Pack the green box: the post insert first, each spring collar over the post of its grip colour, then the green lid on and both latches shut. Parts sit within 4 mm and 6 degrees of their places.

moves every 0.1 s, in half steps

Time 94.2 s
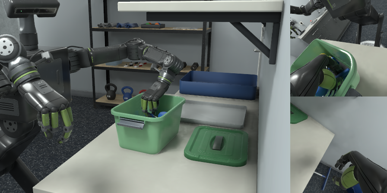C516 R450574419500600500591500458024t515527624i523566626m506566625r490540566l478539559e360554408 L507606545501600504578497562005t513464624i523444625m504444625r490457556l478458551e489549617

hold
Lt501481493i499509496m501510495
Lt500494498i500503499m501503498
Lt500501500i500499500m500499500
Lt500503500i500497500m499497500
Lt500504500i500495500m499495500
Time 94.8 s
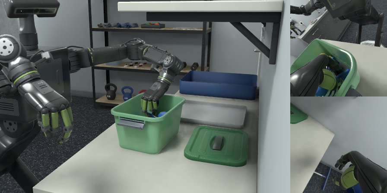C516 R450574419500600500591500458024t515527624i523566626m506566625r490540566l478539559e360554408 L507606544501600504578497562010t514467624i523442625m504442625r490457556l478458551e489549617

Lt501505500i500493500m500494500r500502504l500500503
Lt501503500i500495500m501495500l500501503
Lm502498500r500502507l501502506
L499496503t501500500l500501504
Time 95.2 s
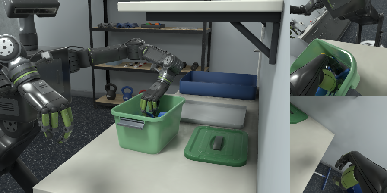C516 R450574419500600500591500458024t515527624i523566626m506566625r490540566l478539559e360554408 L507606544501600504578497562019t514470624i523436625m505436625r490459560l478460554e489549617

L499480503m501500500r500500502l500500503
L499458503r500500502l500500502e497478499
L499434503r500501503e496468497
L497416504e493462499
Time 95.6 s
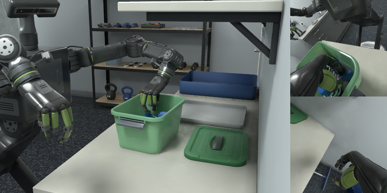C516 R450574419500600500591500458024t515527624i523566626m506566625r490540566l478539559e360554408 L507598545501600504578497562019t515471624i523436625m506436625r490459564l478460558e489545617

L499406507500498500500r500500502l500500501
L503408519497492499500t500501500i501499500m500499500r500500501
L514438552495478498500
L525474586491464496500i500499500m500498500l501501501e460502582
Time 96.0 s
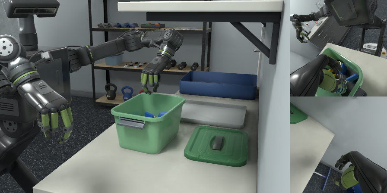C516 R450574419500600501591500458024t515527624i523566626m506566625r490540566l478539559e360554408 L509580549502600502573497569021t515471624i524435625m506436625r490460566l478460559e485539622

L531496601490456494500t500501500i500499500e447512596
L529506602491454491500t500501500i500499500
L528518596491454491500
L528530591491452491500
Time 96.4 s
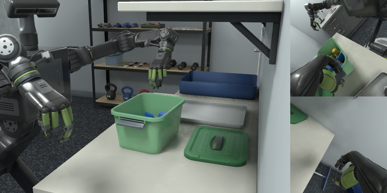C516 R450573420500600500591500458024t515527624i523566626m506566625r490540566l478539559e360554408 L515581571508600496545500589023t515472624i524434625m506434625r490460566l479461560e473544642

L525544586493452490500
L524554580494454489500
L522562576496454488500
L522564572496456488500
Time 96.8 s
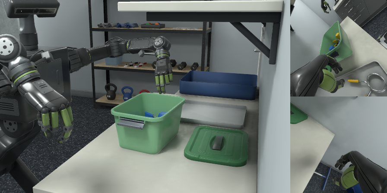C516 R450573420500600500591500458024t515527624i523566626m506566625r490540566l478539559e360554408 L521593589517598496511502599023t515472624i524434625m506434625r490460566l479461560e458553656

L519562567496460488500
L517556559497464490500
L514542544501472493500
L510528531502480495500
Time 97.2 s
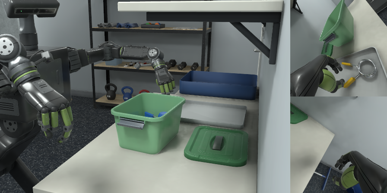C516 R450573420500600500591500458024t515527624i523566626m506566625r490540566l478539559e360554408 L525605602524597500484504599023t515472624i524434625m506434625r490460566l479461560e448558661

L506514515
L502502504499498498500
L499498498
hold
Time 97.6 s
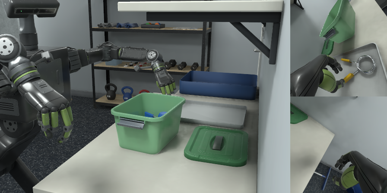C516 R450573420500600500591500458024t515527624i523566626m506566625r490540566l478539559e360554408 L526607604526597501480505598023t515472624i524434625m506434625r490460566l479461560e446558662

L500500500
L500512500
L497524499
L497532499
